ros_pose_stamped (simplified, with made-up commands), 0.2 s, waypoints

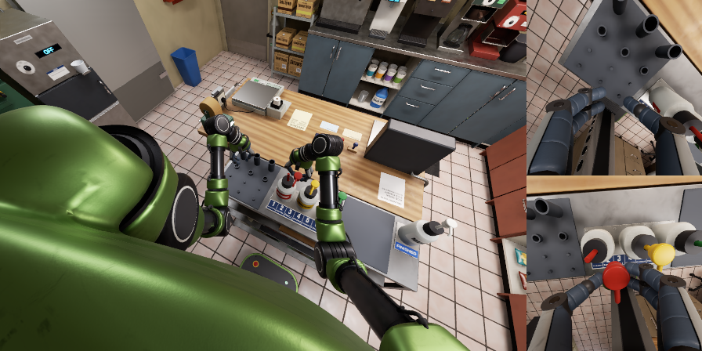R 506 89 275, 1 -5 -100, 4 -100 5, 27, tips 0 -22 144, 12 22 146, -12 23 146. L 477 357 245, 0 0 -100, 59 -81 0, 24, tips 0 22 145, 12 -19 147, -12 -21 147. Base. Camera 93 34 933, 44 24 -86, 48 -88 0
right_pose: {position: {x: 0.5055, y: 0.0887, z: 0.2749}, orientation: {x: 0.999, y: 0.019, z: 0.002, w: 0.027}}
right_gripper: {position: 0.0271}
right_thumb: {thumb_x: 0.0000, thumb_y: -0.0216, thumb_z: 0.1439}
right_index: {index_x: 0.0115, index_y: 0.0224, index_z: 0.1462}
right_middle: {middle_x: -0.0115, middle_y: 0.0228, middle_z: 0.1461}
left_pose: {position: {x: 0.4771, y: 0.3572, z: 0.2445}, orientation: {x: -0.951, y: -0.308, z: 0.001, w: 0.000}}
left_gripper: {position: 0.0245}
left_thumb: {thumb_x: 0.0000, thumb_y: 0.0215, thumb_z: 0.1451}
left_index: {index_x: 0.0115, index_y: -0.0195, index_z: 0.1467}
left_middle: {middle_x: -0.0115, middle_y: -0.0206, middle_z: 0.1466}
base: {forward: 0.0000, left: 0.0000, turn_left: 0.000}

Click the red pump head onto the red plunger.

right_pose: {position: {x: 0.5101, y: 0.1042, z: 0.2722}, orientation: {x: 0.999, y: 0.019, z: -0.002, w: 0.029}}
right_gripper: {position: 0.0124}
right_thumb: {thumb_x: 0.0000, thumb_y: 0.0105, thumb_z: 0.1269}
right_index: {index_x: 0.0115, index_y: -0.0065, index_z: 0.1333}
right_middle: {middle_x: -0.0115, middle_y: -0.0061, middle_z: 0.1337}
left_gripper: {position: 0.0247}
left_index: {index_x: 0.0115, index_y: -0.0193, index_z: 0.1467}
left_middle: {middle_x: -0.0115, middle_y: -0.0205, middle_z: 0.1465}
base: {forward: 0.0000, left: 0.0002, turn_left: 0.000}
